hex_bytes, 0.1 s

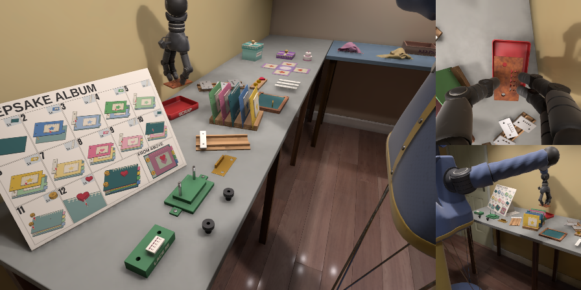R -157 363 1076, -5 100 3, -74 -6 67, 34, tips 0 -28 176, 15 29 178, -15 28 178. Base. Camera 509, 1 54 84, 100 -1 0

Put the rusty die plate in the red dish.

82B8128C68307F7802DF48008008008008008008008008008008007FC
